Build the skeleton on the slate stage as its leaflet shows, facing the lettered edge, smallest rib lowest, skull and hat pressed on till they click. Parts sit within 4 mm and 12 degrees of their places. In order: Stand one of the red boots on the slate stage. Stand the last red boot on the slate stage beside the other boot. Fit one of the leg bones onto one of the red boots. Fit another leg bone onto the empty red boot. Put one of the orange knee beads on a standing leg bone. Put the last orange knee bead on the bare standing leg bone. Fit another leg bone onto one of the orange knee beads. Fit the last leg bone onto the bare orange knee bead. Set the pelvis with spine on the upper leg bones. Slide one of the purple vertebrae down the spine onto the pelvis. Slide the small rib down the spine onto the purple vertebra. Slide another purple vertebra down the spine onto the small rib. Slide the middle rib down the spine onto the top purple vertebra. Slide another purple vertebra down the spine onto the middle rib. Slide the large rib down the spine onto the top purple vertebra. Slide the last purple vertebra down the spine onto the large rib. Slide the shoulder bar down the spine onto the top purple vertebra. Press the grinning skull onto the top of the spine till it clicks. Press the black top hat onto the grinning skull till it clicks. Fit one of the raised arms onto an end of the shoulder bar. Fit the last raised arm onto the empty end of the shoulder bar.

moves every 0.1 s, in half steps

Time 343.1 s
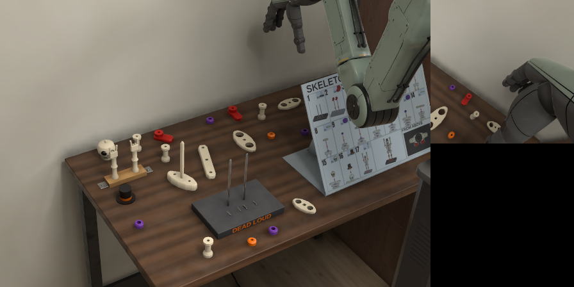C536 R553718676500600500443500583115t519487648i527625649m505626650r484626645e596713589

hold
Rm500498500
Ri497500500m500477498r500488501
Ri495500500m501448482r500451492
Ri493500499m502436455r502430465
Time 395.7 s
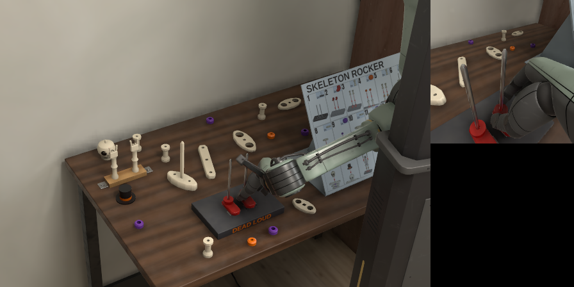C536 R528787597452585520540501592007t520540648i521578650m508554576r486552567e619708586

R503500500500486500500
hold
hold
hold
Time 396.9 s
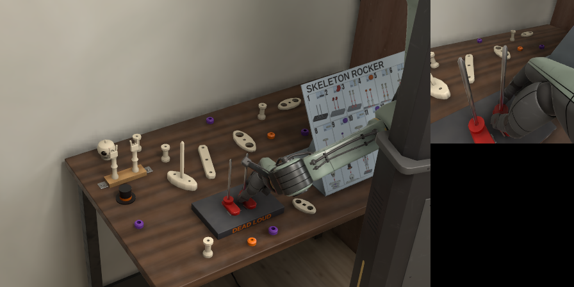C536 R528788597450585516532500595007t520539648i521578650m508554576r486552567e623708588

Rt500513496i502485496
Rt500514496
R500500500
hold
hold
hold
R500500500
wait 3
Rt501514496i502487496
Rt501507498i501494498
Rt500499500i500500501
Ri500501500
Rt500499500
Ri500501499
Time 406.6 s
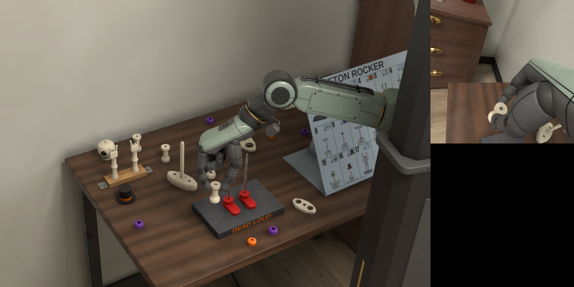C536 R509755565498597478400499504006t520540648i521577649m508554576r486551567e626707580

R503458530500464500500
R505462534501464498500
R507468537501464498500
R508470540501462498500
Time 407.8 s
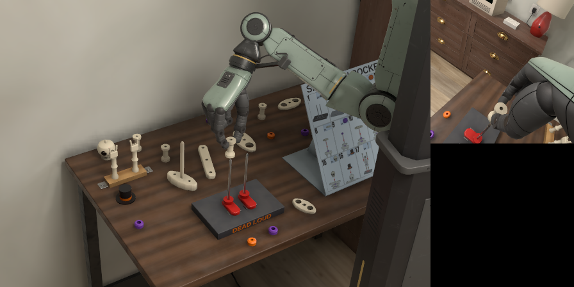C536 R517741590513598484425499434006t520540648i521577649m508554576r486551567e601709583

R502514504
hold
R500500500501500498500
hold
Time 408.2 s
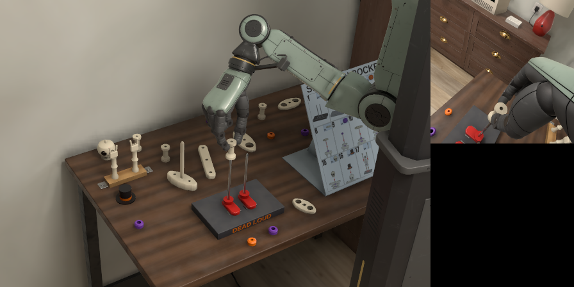C536 R518743591514598485426500433006t520540648i521577649m508554576r486551567e601709583

hold
R500502503
R502506504502500501500
R502506504
R503506502503500500500
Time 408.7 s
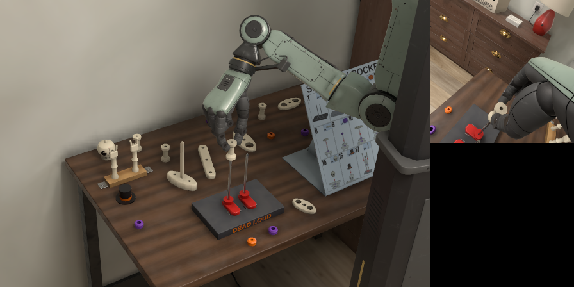C536 R518744592514598485426500433006t520540648i521577649m508554576r486551567e601709583

R502508501
R500508500
R500508500
R500508500
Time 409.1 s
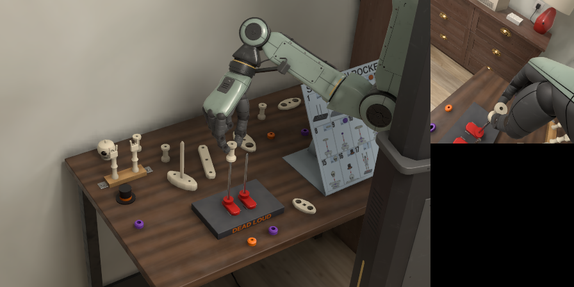C536 R518746592514598486426501433006t520540648i521577649m508554576r486551567e602709582

R500508500
R502508501
R502508501
R500508500
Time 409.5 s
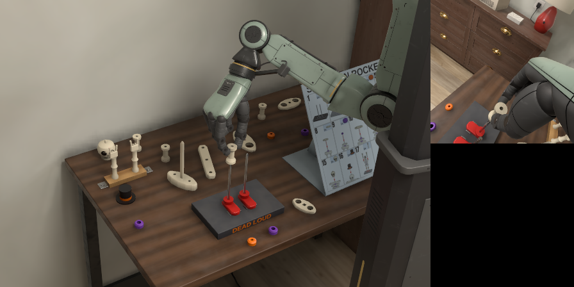C536 R518748592514598486426501433006t520540648i521577649m508554576r486551567e602709582

hold
hold
hold
R500526500
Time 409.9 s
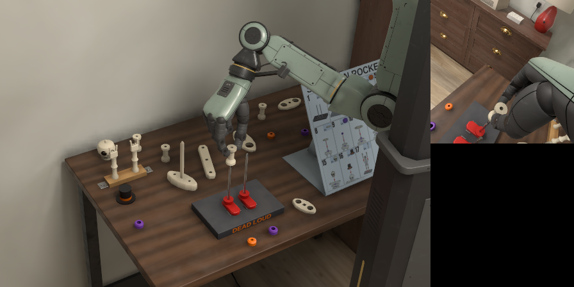C536 R518749592514598486426501433006t520540648i521577649m508554576r486551567e602709582

R500548500498500499500
R499546502490500493500
R496536505482500484500
R495530506476500478500t503512497r500501500
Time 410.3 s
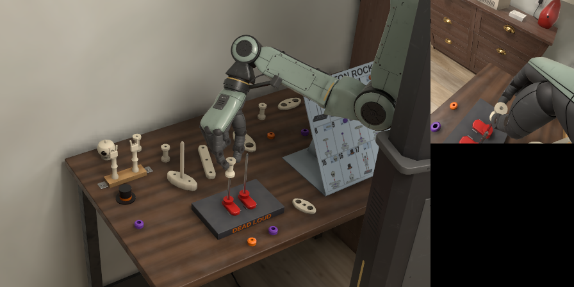C536 R518759592523595477426501432006t519540648i521577649m508554576r486551567e599709584

R495528506473502476500
R496532505478502479500
R499538504483500485500
R500552503490500493500
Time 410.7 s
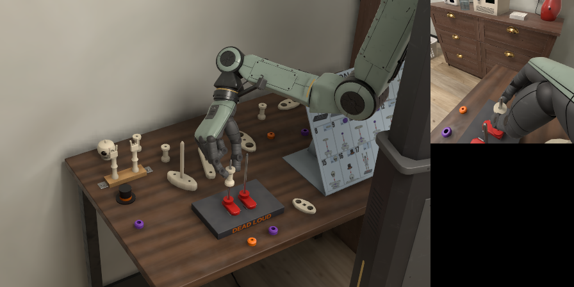C536 R518766592535586462426501433006t521540648i521577649m508554576r486552567e589708591

R502562501
R502554501
R502538501
R503520500
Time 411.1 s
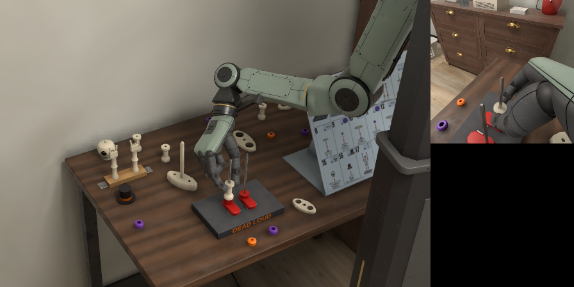C536 R518777592536585461426500433006t521540648i521577649m508554576r486552567e586707593

hold
hold
hold
R500502500t500506498i501493498
R500504500t500499500i500499500
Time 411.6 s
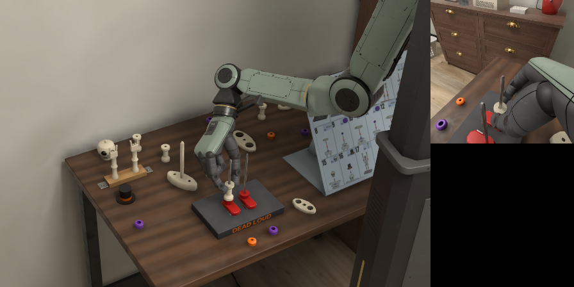C536 R518777592535585462426501433006t521540648i521577649m508554576r486552567e586707593

Ri500501500
hold
Rt500499500i500501500
R499498502
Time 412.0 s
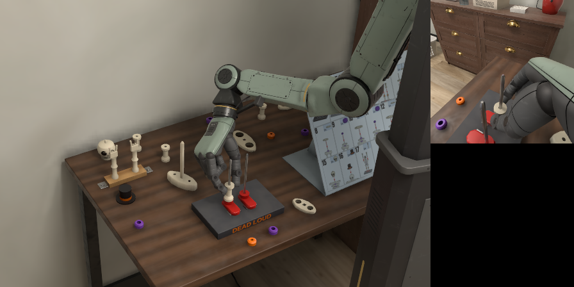C536 R518777592535586462426501433009t520538648i520580650m508554576r486552567e586707593

R491492513t500494500i499504500m500500501r500500501
R480486525t500492500i499506500m500499506r500498505
R476484530500504500500t499492500i499506500m500500507r500497508
R480484530502510501500i500502500m500500507r500497508
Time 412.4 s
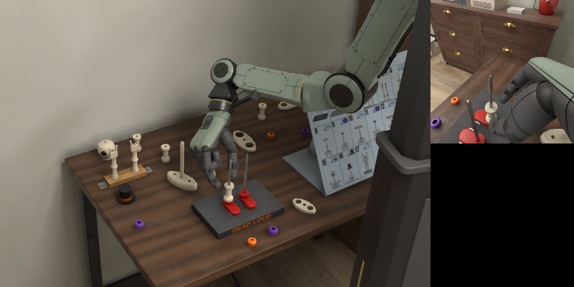C536 R514775597535586461425500434019t520531648i520585650m508553581r486550572e583706596

R489482536505520504500i500499500m499500507r500499506
R495482541506528505500i500497500m500498505r500500504
R497482545506532505500i500498500m500499504r500500503
R495482548508534503500m500500502
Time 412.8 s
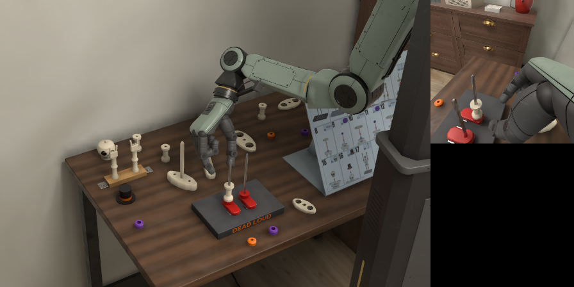C536 R512771606524588459414500450020t519529648i520584650m508552588r486548579e587707595

R490482552508534503500
R487484555508534503500
R482486556508534503500
R476488557510532503500
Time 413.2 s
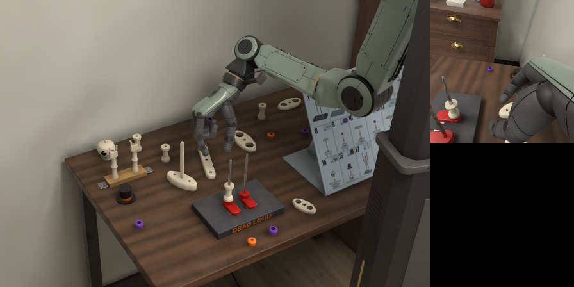C536 R508767618511591459403500474020t519529648i520584650m508552589r486548580e591707594

R469494556510532503500
R462500552509534501500
R458504548509534501500
R454508543510534500500
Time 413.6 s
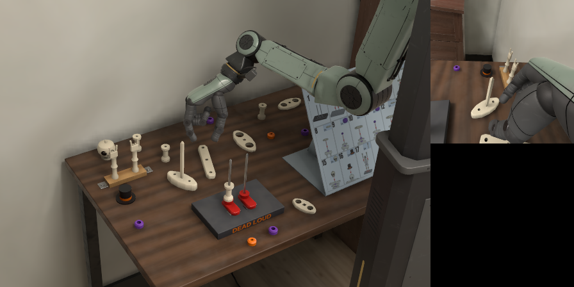C536 R500767630500593464400500500020t519529648i520584650m508552589r486548580e591707595

R455510539510534500500
R459512537510534500500
R460514535511534498500
R462514532511534498500
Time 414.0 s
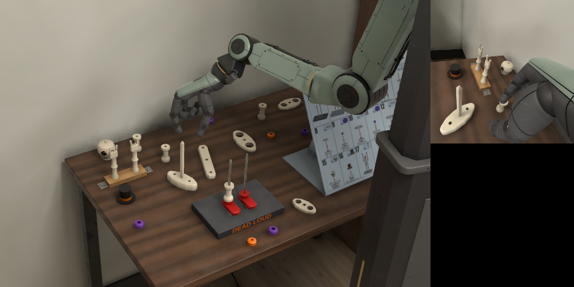C536 R490770639493595471403501526020t519529648i520584650m508552589r486548580e588707596

R466516530510534497500
R467520525510532497500
R471522519510530497500
R477522511508528499500
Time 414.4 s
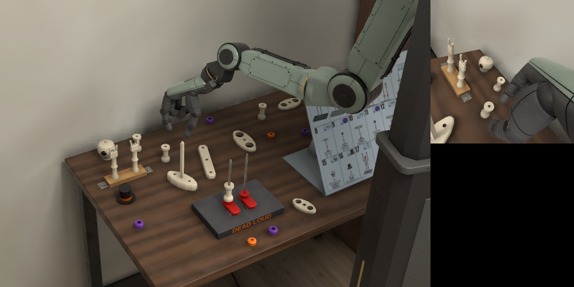C536 R483773645490597478411501546020t519529648i520584650m508552589r486548580e585706595

R483522503506520499500
R488520496504512498500
R494510495503506500500
hold
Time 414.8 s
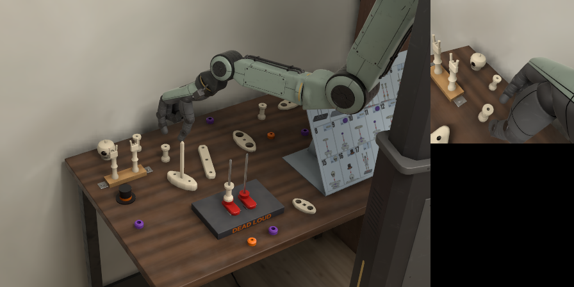C536 R480777645488598482418501558020t519529648i520584650m508552589r486548580e584706595

hold
R489512495
R479522492
R479530492
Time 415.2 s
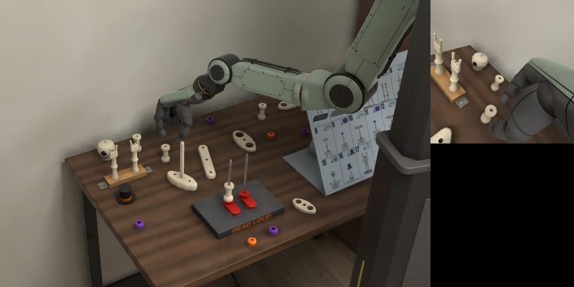C536 R478780644488598483418500558020t519529648i520584650m508552589r486548580e582706595

R482534494
R491532496
R496522499
R498512499
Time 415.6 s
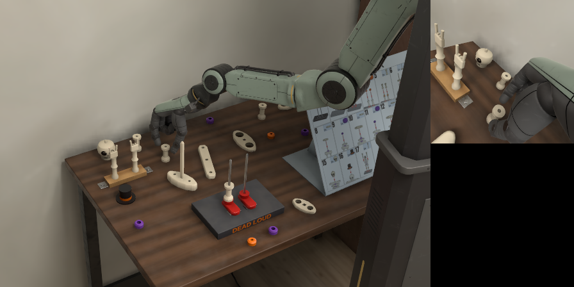C536 R475787644488598483418500558020t519529648i520584650m508552589r486548580e579704597

R501504498
hold
hold
R499502502i500499500
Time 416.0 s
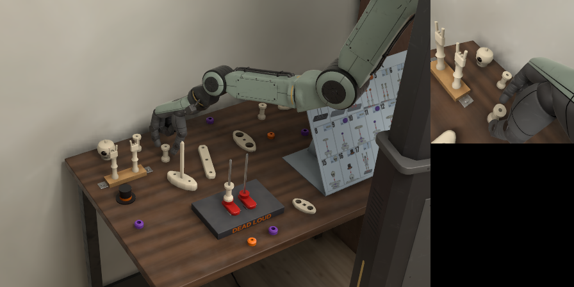C536 R475787643488598483418500558020t519529648i520584650m508552589r486548580e579704597

R499504502t500503500i500496500
hold
R500502500i500495500
Rt500503500i501495500
